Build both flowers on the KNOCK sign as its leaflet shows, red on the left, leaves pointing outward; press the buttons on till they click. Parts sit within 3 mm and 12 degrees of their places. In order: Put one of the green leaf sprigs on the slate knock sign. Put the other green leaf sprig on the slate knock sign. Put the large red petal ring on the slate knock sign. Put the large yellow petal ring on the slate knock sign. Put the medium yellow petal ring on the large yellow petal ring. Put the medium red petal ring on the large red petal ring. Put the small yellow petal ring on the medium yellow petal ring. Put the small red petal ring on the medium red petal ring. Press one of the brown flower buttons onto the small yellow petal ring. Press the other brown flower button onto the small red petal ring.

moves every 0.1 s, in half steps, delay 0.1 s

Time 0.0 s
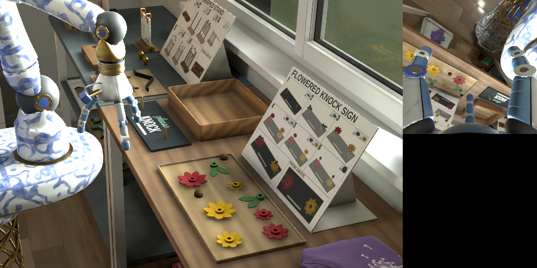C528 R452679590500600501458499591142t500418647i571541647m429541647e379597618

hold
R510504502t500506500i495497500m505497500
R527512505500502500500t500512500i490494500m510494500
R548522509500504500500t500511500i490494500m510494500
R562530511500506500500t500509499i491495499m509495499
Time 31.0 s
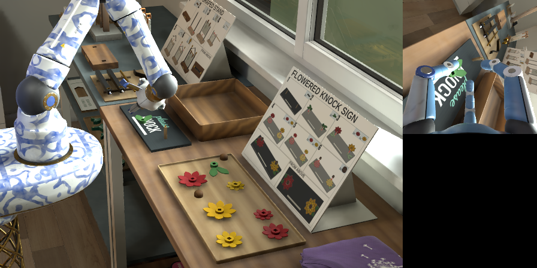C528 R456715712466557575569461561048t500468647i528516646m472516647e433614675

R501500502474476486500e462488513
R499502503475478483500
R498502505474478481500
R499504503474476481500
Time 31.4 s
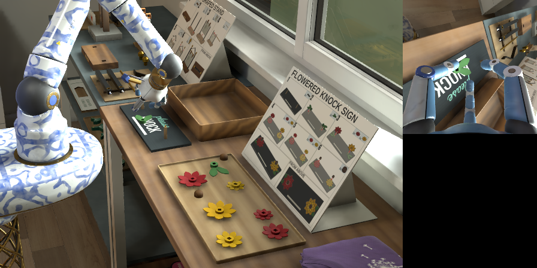C528 R456716712462574556553467578048t500468647i528516646m472516647e426611677

R499508503476476480500
R499508503477476479500
R497508503477476479500
R497508503478476477500
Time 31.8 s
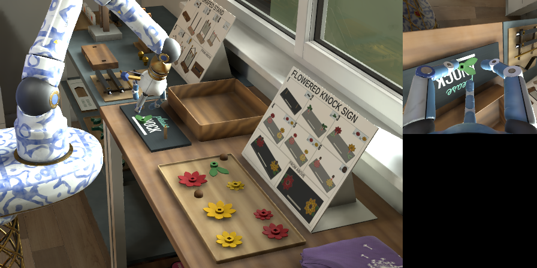C528 R456718712465587535533476591048t500468647i528516646m472516647e419609679

R497510503480476476500
R499510503480476476500e462502517
R497512503482476475500e461504520
R497514503482478475500
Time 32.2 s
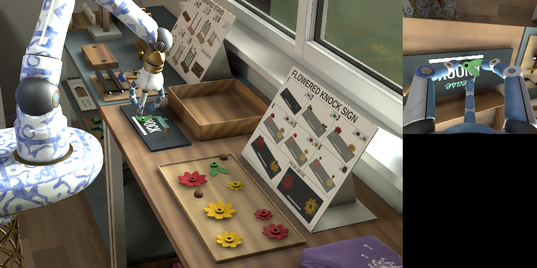C528 R456720712476596517513486598048t500468647i528516646m472516647e412609682

R496514502484480474500
R496514502487486475500
R496512502487494477500
R498508501490500483500
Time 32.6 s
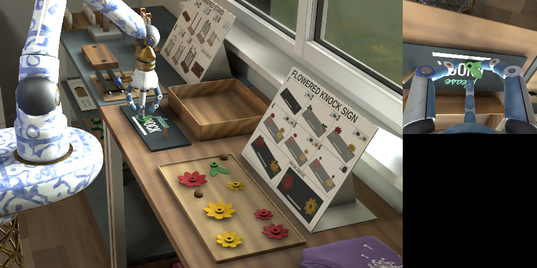C528 R456724712492600504498496600048t500468647i528516646m472516647e403609685

R498506501492500488500
hold
hold
hold
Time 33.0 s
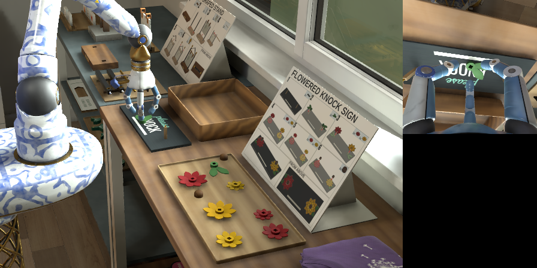C528 R456725712500600500498500600048t500468647i528516646m472516647e399610687

R502512499
R502524499
R502528499
R500524500
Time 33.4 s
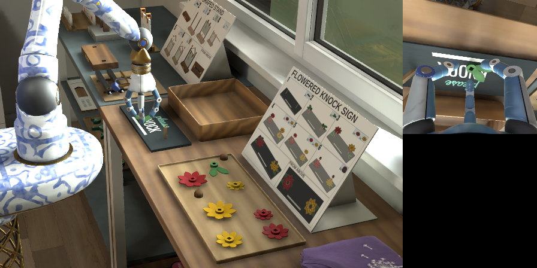C528 R456728712500600500498500600048t500468647i528516646m472516647e400611688

R500516500
R500510500
R500506500
hold
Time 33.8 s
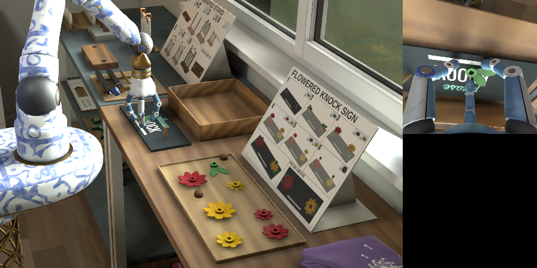C528 R456731712500600500498500600048t500468647i528516646m473516647e401613690

hold
Rt500506500i496497500m505497500
Rt500511500i491494500m509494500
Rt500512500i490494500m510494500
Rt500512500i490494500m511493500
Rt500505500i491495500m512493499
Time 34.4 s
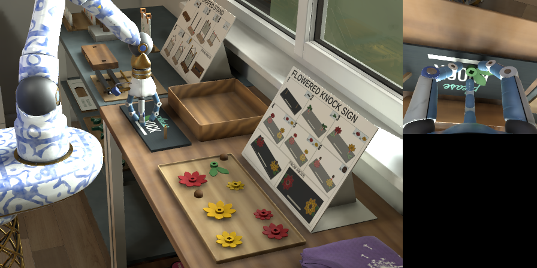C528 R456731712500600500498500600034t500477647i521512646m475514647e401613690

R497504497498500501500t500505500i496498500m506496499
Rt500503500i496498500m507496499
Rt500501500i499500500
Rt500503498i495497498m507496497
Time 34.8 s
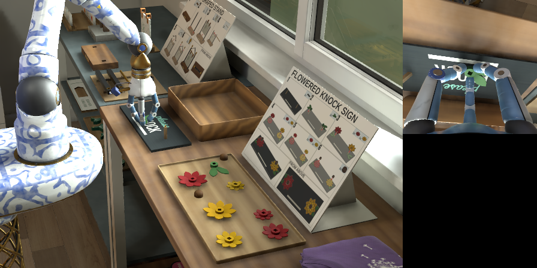C528 R456731712501600500498500600020t500484647i514508647m481511647e401613690

Ri495497497
Rt500504498i494497497m508495496
hold
hold
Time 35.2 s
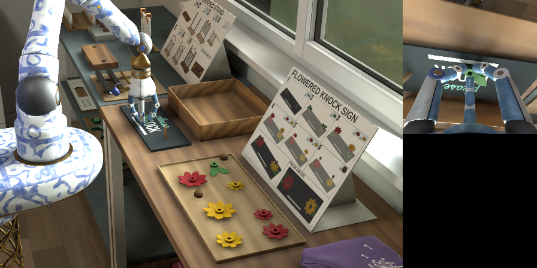C528 R456731712501600500498500600018t500485646i513507646m482510647e401613690

R499502498t500504498
R499500498
Ri494498497
R500500500
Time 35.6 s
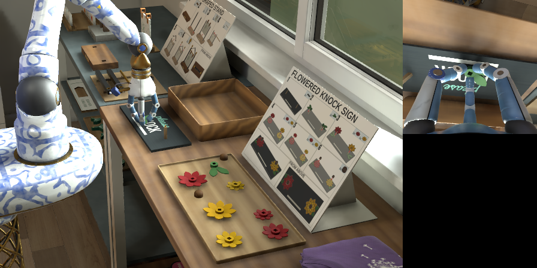C528 R456731712500600500498500600018t500485646i513507646m482510647e401613690

hold
hold
R500496500
R500490500
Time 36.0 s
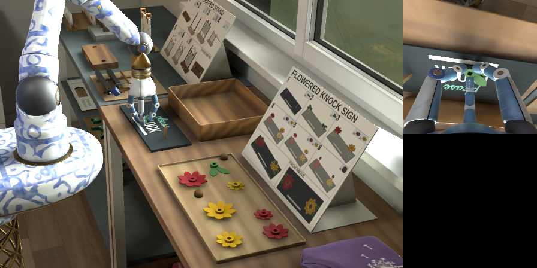C528 R456731712500600499498501600018t500485646i513507646m482510647e401613690

R500482500
R500476500e487492491
R500468500e485490487
R500464500e488486483
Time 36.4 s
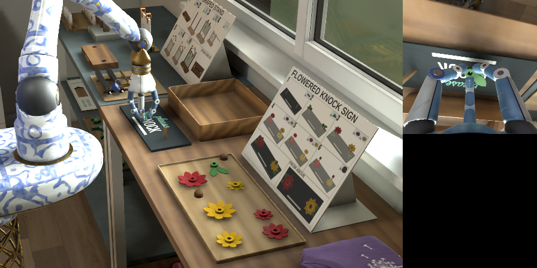C528 R456727712500600500498500600018t500485646i513507646m482510647e399612688

R499464498e489486481
R500466500
R502472499
R500478500
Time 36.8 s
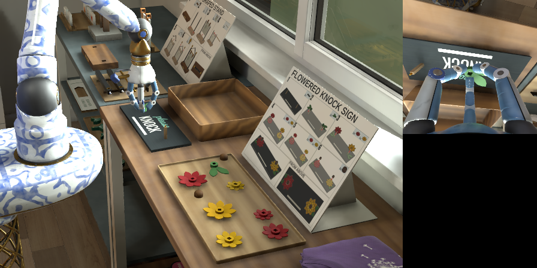C528 R456719712500600500498500600018t500485646i513507646m482510647e397609684

hold
hold
hold
R498490514500496500500
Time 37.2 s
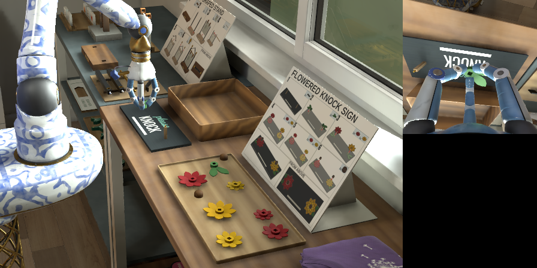C528 R456717712500600500498500600018t500485646i513507646m482510647e397608683

R495480528500492500500
R492476545500486500500
R492478559500482500500
R490488570500478500500e495518528
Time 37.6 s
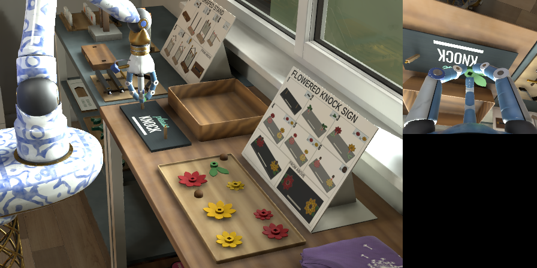C528 R455714719500600499491501600018t500485646i513507646m482510647e396608683

R487502574500476500500e497526537
R489514569501478502500e501528537
R493520556503482501500
R497522537503488501500
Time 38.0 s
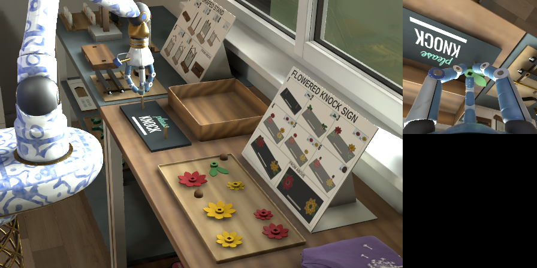C528 R453714734500600499475501597018t500485646i513507646m482510647e395613690

R498522521502492499500
R500514509
hold
hold
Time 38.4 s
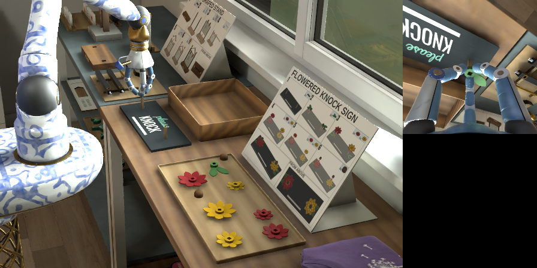C528 R452718738500600500470501595018t500485646i513507646m482510647e396617694

hold
R502504499
R502508499501498502500
R502510499
R502512499
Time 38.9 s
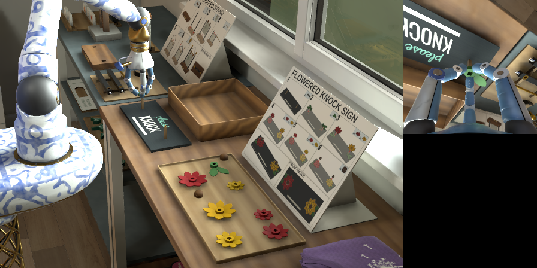C528 R453719738500600500470500595018t500485646i513507646m482510647e397617694

R500514500
R500516500t500504499i493498497m508496497
R500520500
R500526500
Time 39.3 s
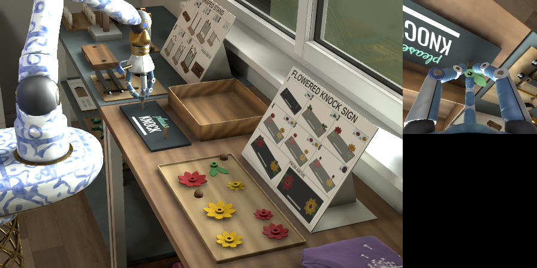C528 R453722738499600500469500595018t500485646i513507646m482510647e398618696

R500528500
R500526500
R500526500
R500526500e499514512
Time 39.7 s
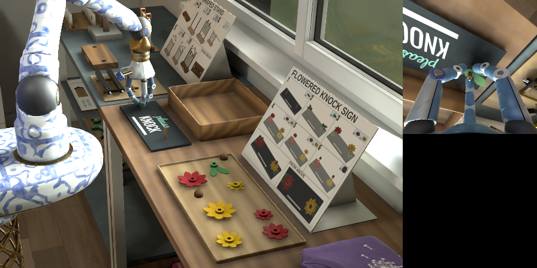C528 R453728738499600500469500595017t500485647i513507646m482510647e399620698

R500516500
hold
hold
Rt500503499i495499498m506497498
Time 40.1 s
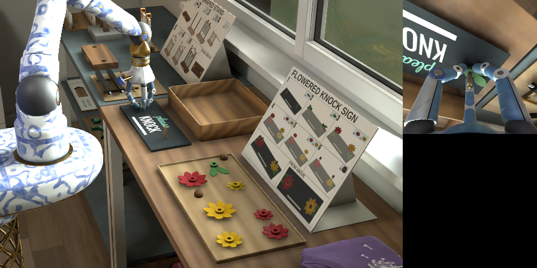C528 R453731738500600500469500595017t500485647i513507646m482510647e399622699

Rt500501499i498500499m502499499
Rt500499500i501500500m499500500
Rt500499500i501501500m499501500
Rt500498500i502501500m498501500
Rt500497500i502501500m498502500
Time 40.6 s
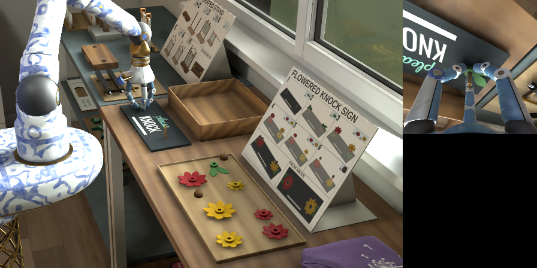C528 R453731738500600500469500595020t500484647i514508646m482510647e399622699

Rt500493500i505503500m495503500
Ri505503500m495503500
hold
Rm499501500
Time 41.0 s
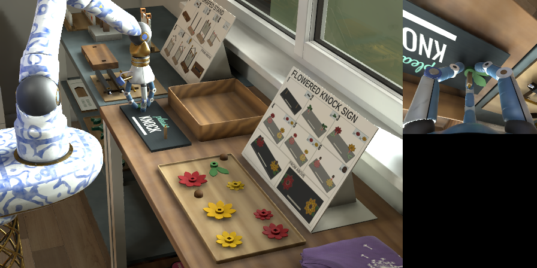C528 R453731738500600500469500595030t500478647i518510646m478513647e399622699

hold
hold
R500482500t500494500i506504500m495503500
R500460500t500491500i508505500m493504500
R500444500t500493500m495503500
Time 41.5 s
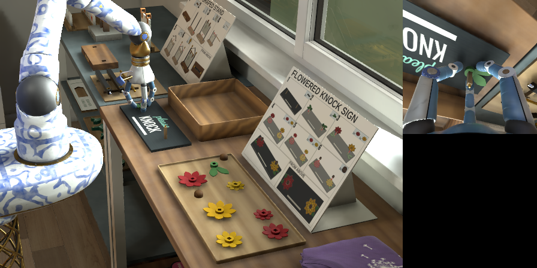C528 R453730738499600500469500595035t500475647i521512646m476514647e399621699

R501440497m499501500
R509450485500504500500
R520464471500510500500m501499500
R531472453500516500500e502482481
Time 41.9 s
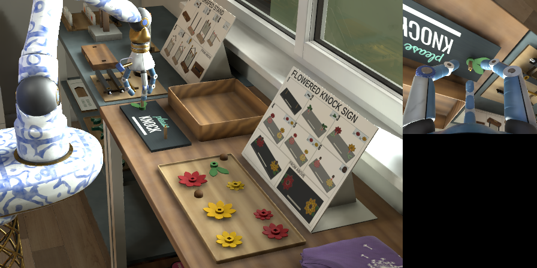C528 R453718737500600501470499595049t500468647i528516646m472517647e398616693

R542472437498520501500
R550474422498524501500
R558478414499526498500
R559486412499526498500e523486478
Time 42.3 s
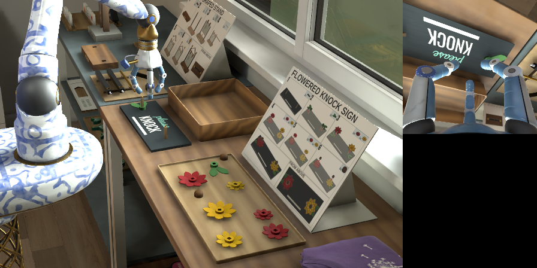C528 R462713725499600500484499599048t500468647i528516646m472516647e400612688

R558494410498526501500e526494486
R560500409498528501500e533498490
R560502409498528501500e536500492
R560502409497528499500e539502493
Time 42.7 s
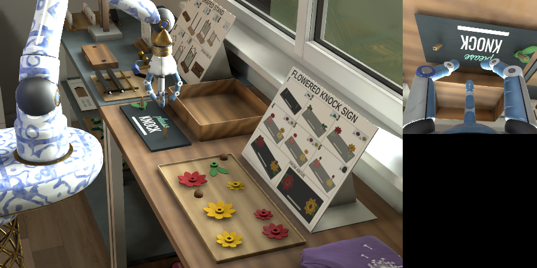C528 R474711706499600501504499600048t500468647i528516646m472516647e406609684

R560500409499528498500e541504494
R560496409499528498500e542506492
R558492410500528500500e546508490
R559492412498528501500e549512491
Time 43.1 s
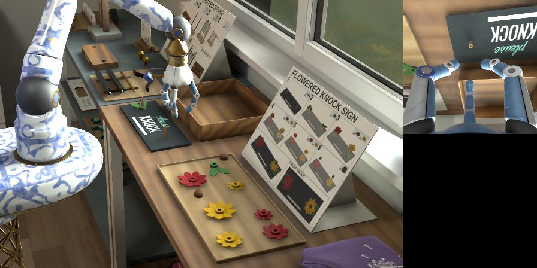C528 R487711686500600501525500597048t500468647i528516646m472516647e415610682

R558496410497528499500e554516493
R558508410499526498500e560520492
R557522413499526498500e567528492
R557534417500526500500e572534489
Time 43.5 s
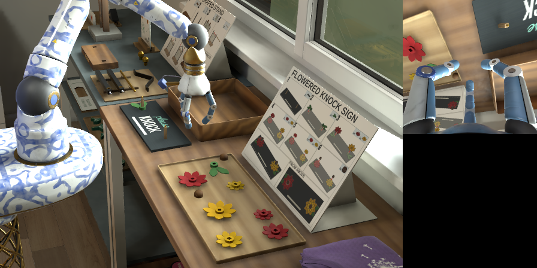C528 R499710667499600500544500590048t500468647i528516646m472516647e427613680

R553542423500524500500e571538487
R542548437499520498500e561538490
R531548453499516498500
R520542471499510498500
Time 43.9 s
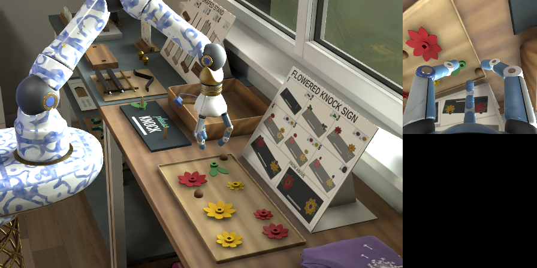C528 R510719651499600500559501581048t500468647i528516646m472516647e442621678

R510534484499506498500
R502520495
hold
hold
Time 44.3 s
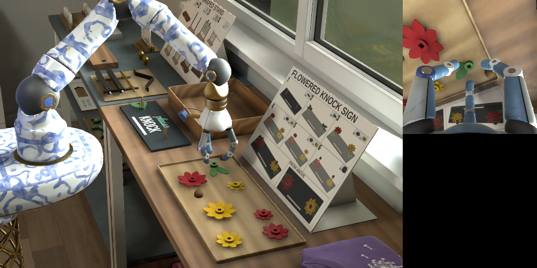C528 R513726647499600500563501578048t500468647i528516646m472516647e448626677

hold
R500510500
R500520500
R501524502
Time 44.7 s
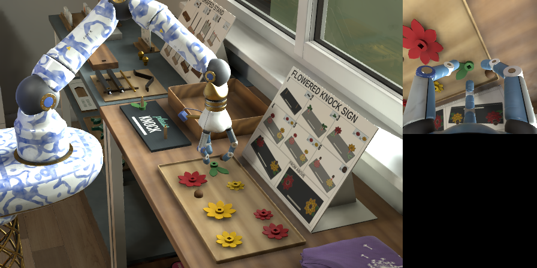C528 R513727647500600500563500578048t500468647i528516646m472516647e448626677

R501522502
R500516500
R500510500
R500504500
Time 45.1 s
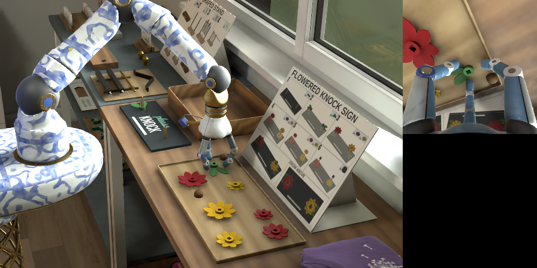C528 R513732647500600500563501578048t500468647i528516646m472516647e450628677

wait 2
Rt500506500i496498500m505498500
R500504500t500512500i491495500m510495500
Rt500513500i490494500m510494500
Rt500513500i490494500m510494500
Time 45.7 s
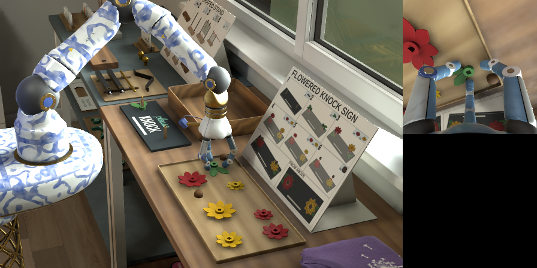C528 R513732647500600500563500578040t500474647i525514646m476514647e450628677

Rt500511500i490494500m510494500
Rt500506500i491495500m506496500
Rt500500499i496498500m500500499
Rt500505497i498499498m505497497
